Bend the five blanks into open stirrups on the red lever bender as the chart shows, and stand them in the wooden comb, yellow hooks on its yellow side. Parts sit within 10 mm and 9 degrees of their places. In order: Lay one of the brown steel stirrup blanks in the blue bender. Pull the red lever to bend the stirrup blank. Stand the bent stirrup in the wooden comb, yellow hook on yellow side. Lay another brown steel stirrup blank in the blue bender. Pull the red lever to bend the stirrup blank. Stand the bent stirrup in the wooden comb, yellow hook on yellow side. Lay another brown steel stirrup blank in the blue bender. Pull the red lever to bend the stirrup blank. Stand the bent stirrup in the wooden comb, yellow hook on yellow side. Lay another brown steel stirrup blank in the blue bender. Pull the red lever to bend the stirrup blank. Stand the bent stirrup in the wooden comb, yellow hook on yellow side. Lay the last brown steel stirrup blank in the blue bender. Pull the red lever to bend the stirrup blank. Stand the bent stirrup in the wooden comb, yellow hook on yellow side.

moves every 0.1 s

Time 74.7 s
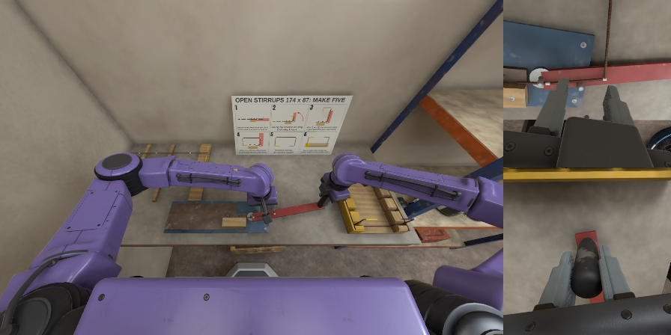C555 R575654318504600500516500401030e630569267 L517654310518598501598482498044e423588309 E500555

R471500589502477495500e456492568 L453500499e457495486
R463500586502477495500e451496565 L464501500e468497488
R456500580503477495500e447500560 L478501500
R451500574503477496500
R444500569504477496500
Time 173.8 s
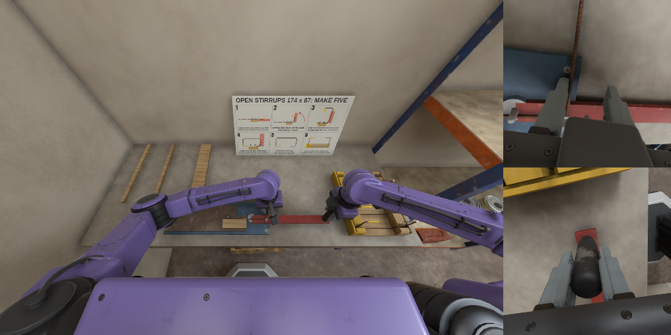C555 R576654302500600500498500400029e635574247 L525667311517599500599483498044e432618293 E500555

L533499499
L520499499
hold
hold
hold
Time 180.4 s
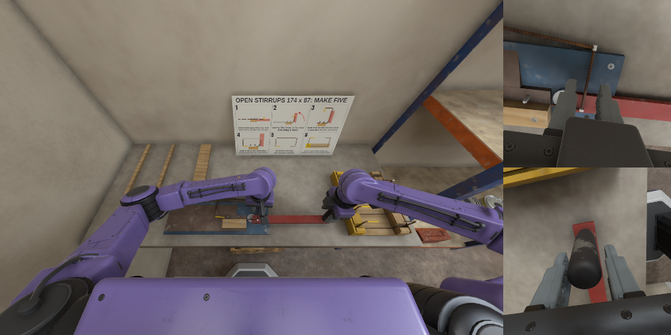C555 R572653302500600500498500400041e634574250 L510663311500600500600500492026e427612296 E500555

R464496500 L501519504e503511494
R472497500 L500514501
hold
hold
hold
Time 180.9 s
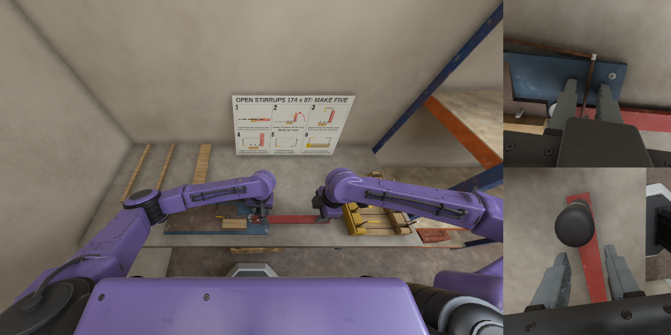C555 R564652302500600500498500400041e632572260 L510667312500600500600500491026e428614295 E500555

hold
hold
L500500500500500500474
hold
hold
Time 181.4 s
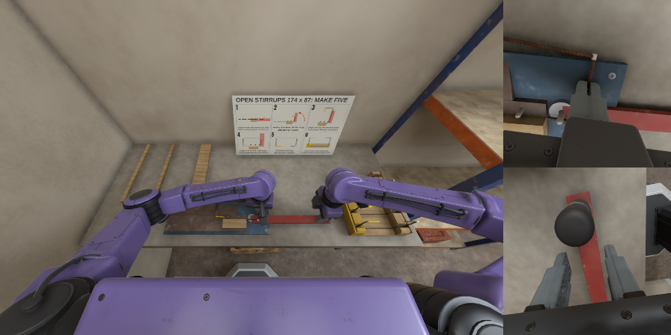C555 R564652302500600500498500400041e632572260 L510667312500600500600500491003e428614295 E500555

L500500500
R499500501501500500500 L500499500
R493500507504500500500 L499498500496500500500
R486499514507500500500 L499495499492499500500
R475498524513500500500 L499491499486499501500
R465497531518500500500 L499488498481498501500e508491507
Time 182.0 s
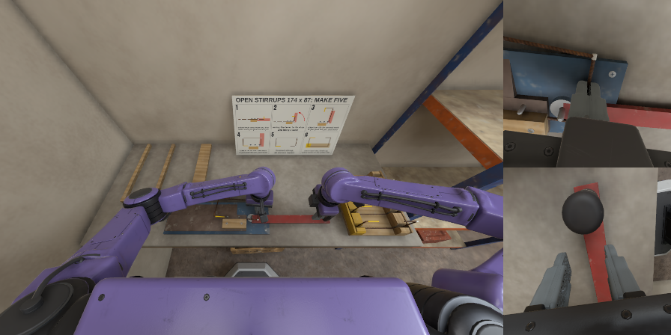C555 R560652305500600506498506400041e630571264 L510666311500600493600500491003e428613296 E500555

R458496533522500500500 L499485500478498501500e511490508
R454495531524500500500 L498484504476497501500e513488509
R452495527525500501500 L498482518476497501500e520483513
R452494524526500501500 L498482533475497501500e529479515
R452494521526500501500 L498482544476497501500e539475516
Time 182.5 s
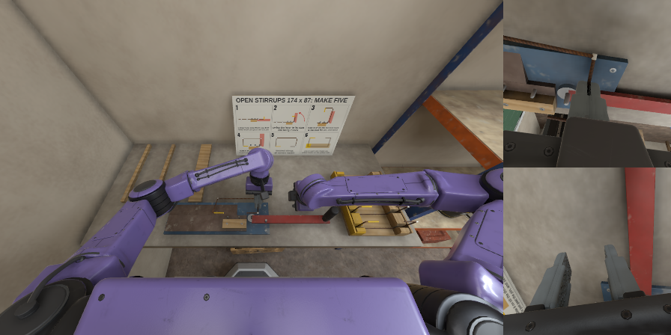C555 R546651317502594533498533406041e620571281 L509661314498594466600500494003e435608300 E500555

R452493520525500501500 L498484546478498501500e547474514
R452493518525499501500 L498487538483498501500
R452493515525499501500e451516536 L498490528488498501500
R453494511522499501500e450519531 L498494516
R454496508518500501500 L498497508497499500500
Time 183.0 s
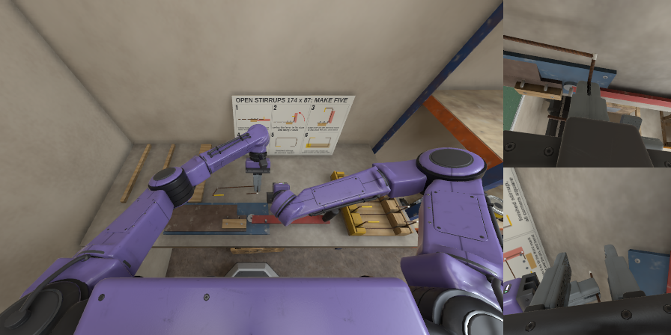C555 R527649324502578562499562422041e602575296 L509656329498582442600501497003e450599303 E500555

R454499504512500501500 L499499503499500500500
R455502501
R460504499e460512514
R468503499e469511509
R480502498
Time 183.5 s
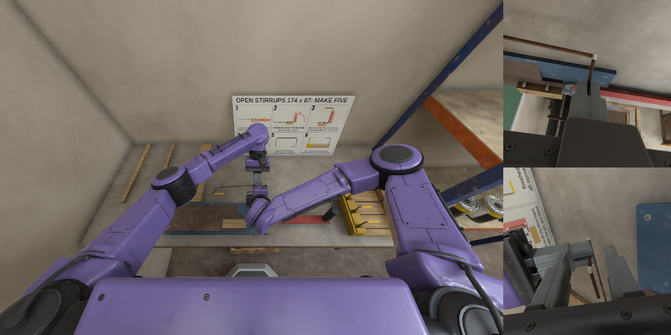C555 R509649326501570572499572430041e585581304 L509656330498581441600500497003e452599303 E500555

hold
hold
hold
hold
R499500500500500500460
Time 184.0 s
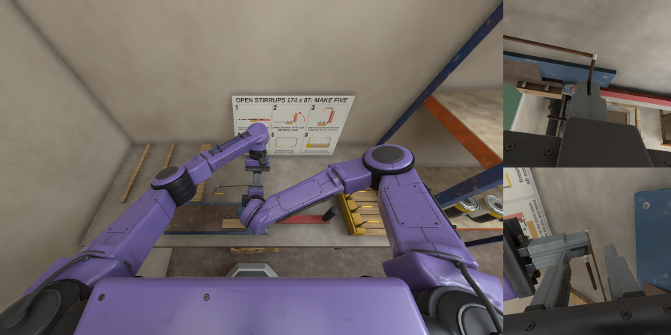C555 R507649326501569572499572431041e582582305 L509655330498581441600500497003e452599303 E500555

R499500500500500500460
R500500500500500500461
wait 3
R500500500
hold
hold
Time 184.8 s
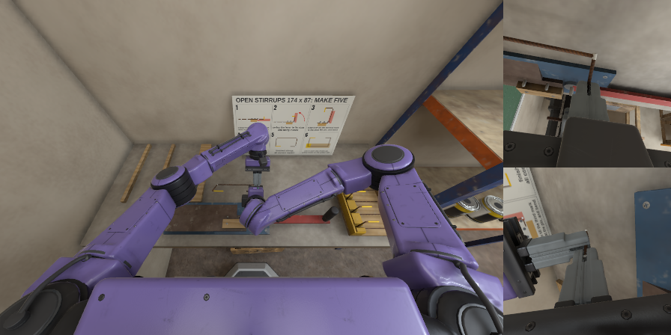C555 R507649326501569572499572431003e582582305 L509655330498581441600500498003e452599303 E500555

L500500499500500500523
hold
hold
hold
L500495503
L500488509
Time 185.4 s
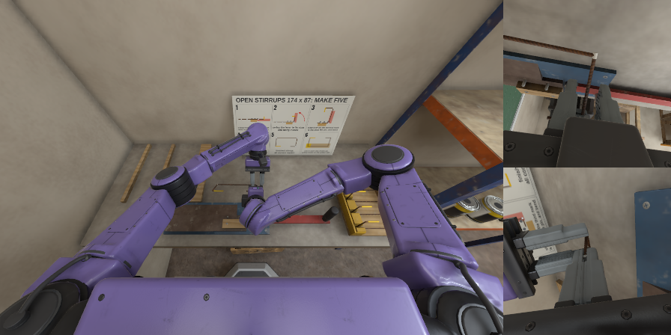C555 R507649326501570572499572430003e582582305 L509655330498581441600500498026e452599303 E500555

R506499502498500500500 L494479515502501500500
R516497505496500500500 L484472518506502500500
R532494509491500500500 L470471517512503499500
R548491514487500500500e556478479 L457474512517504498500
R560488517483500500500e569476468 L447479507521505497500
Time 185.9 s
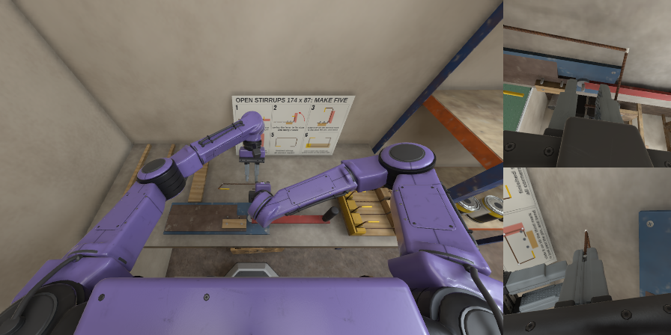C555 R514648328501575566499566425003e592578302 L501646336497586450600500495026e442593306 E500555

R566485519482500500500e572479459 L442481504523506497500
R569484519481500500500e567480453 L440482502524506498500
R570485519481500501500e558483451 L440481503524506498500
R571485519481500501500e548486452 L442482502523506498500
R571484519480501501500e540490455 L444483503522506498500
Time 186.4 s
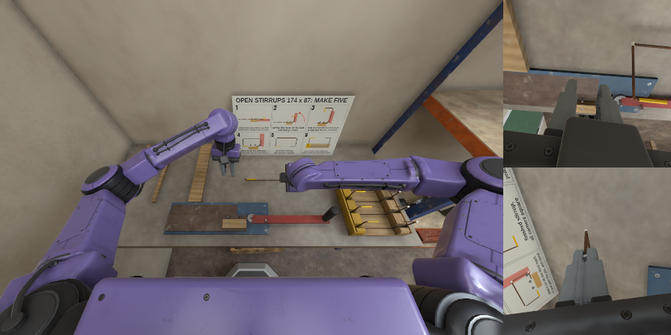C555 R542643335501589545499545411003e617570284 L479639339499598480599498487026e412594300 E500555

R571484519480501500500e530493462 L451485502519506499500
R571484519480500500500e521495470 L461488502515504499500
R571484519480500500500e514495478 L474492501510503500500e476497484
R572485519480500500500e509495485
R572486517480500500500e505495491 L494498501
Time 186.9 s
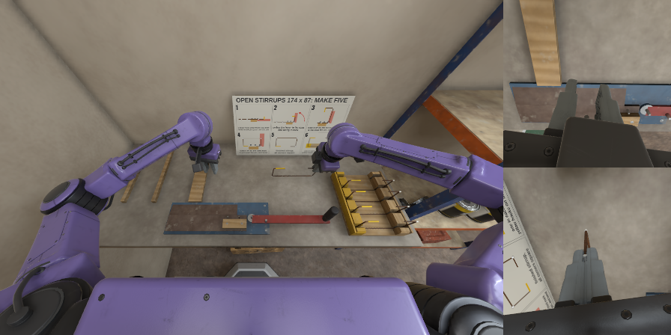C555 R570637342500598519498519402003e626568272 L464634339500600500598500481026e398594291 E500555

R574488515481500500500e502497496
R574491512485500500500e503500495
R576494509490500499500
R576497506
R577499503
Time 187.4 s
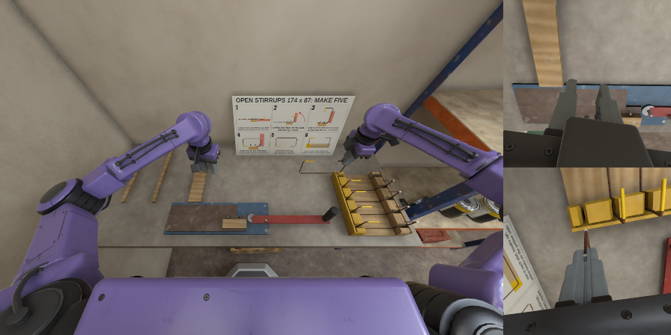C555 R596634347500600501498501400003e628567268 L464634339500600500598500481026e397594290 E500555

R577501502
R578503500
R576504500
R573505499e503506495
R564504499e501506499
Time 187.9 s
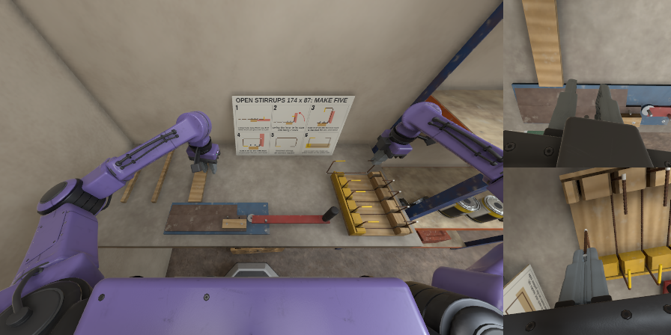C555 R629634347500600499499499400003e630569264 L464634339500600500598500481026e397594291 E500555

R551503499e500506500
R534501500
R518500500
R507500500
hold
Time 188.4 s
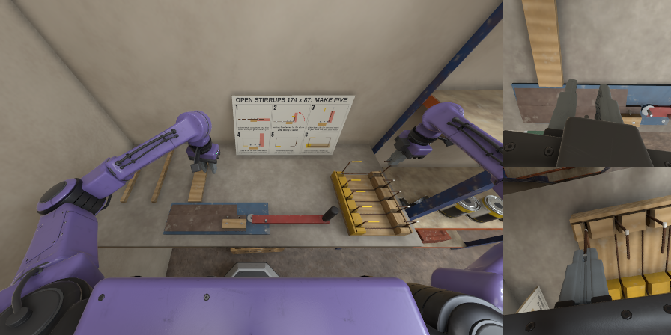C555 R643635347500600500498500400003e630570264 L464634339500600500598500481026e397594291 E500555

hold
hold
R500508500500500501500
R499516500
R499524500
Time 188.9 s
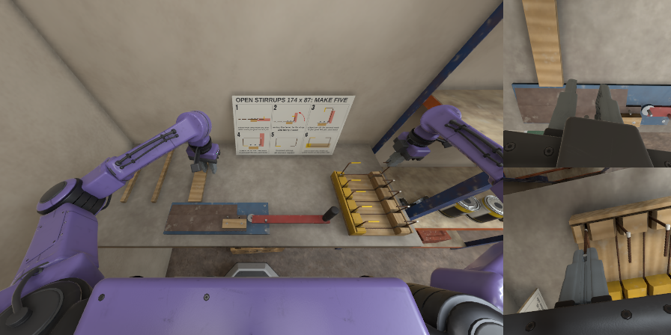C555 R643637347500600500498500400003e630570265 L464634340500600500598500481026e397594291 E500555

R499527500
R499527500
R500524500
R500516500
hold
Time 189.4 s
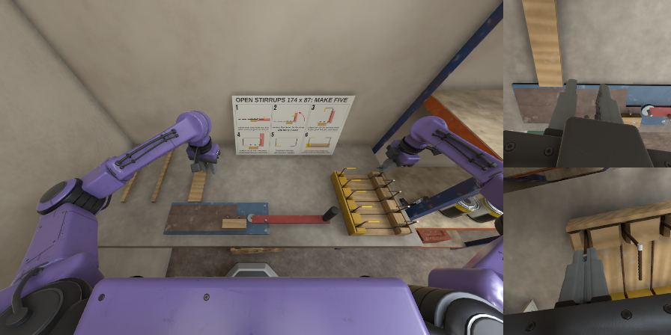C555 R643647347499600500498500400003e629573266 L464634339500600500598500481026e397594291 E500555

hold
hold
hold
R500501500500500499540
R500501500500500499540
R500501500500500499537
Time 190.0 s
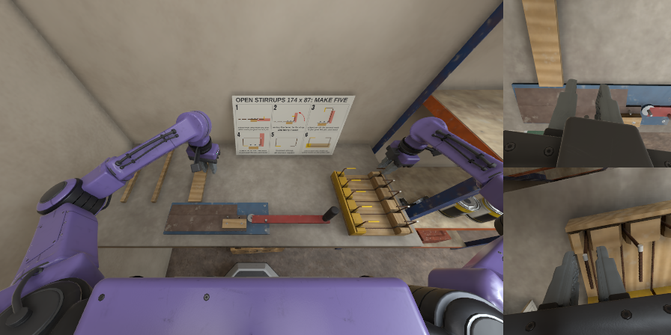C555 R643647347499600500498500400024e629573266 L464634339500600500598500481026e397594291 E500555

hold
hold
hold
R500493500
R500483500
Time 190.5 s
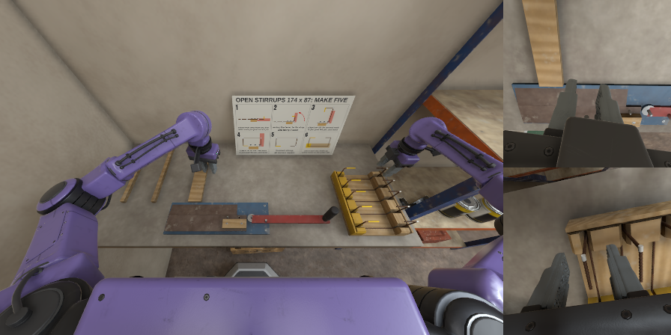C555 R643647347500600500498500400046e629573266 L464634339500600500598500481026e397594291 E500555

R498467496
R493452489
R486447477
R477451462
R470460451
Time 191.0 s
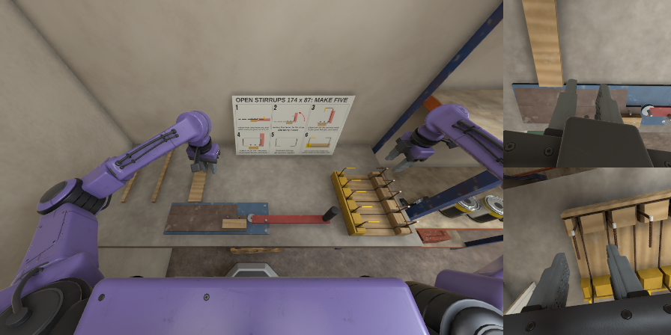C555 R639631341500600500498500400046e633569257 L464634339500600500598500481026e397594291 E500555

R467467445
R470474450
R476480460
R483487473
R490493485
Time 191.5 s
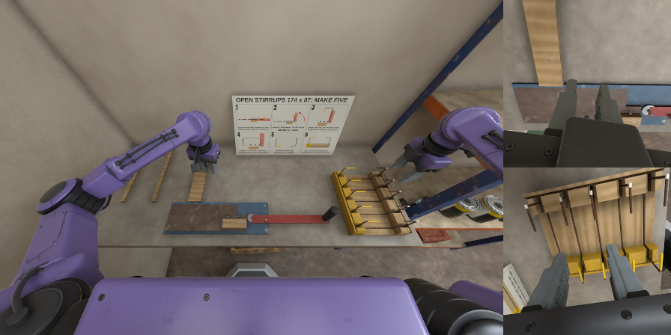C555 R629621325500600501498501400046e636573240 L464634340500600500598500481026e397594291 E500555

hold
hold
hold
hold
hold
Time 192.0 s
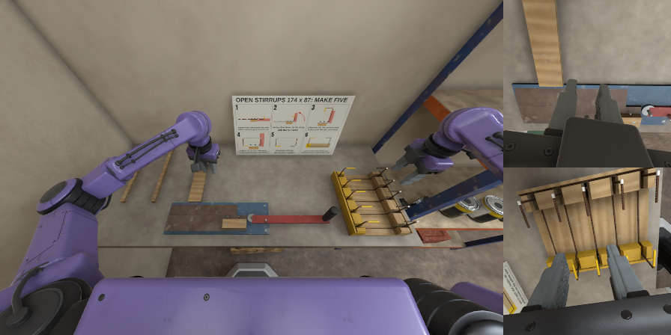C555 R627620322500600500498500400046e636573239 L464634339500600500598500481026e397594291 E500555

hold
hold
hold
hold
hold
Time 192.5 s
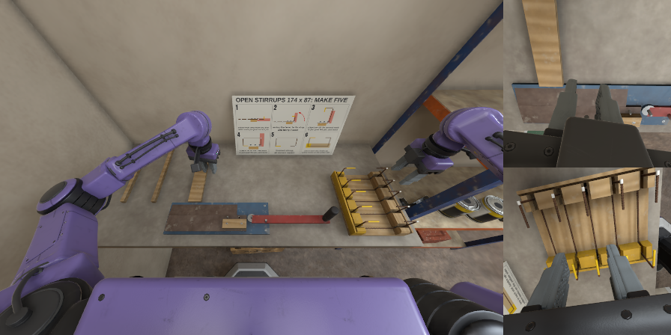C555 R627620322500600500498500400046e636573239 L464634339500600500598500481026e397594291 E500555

done
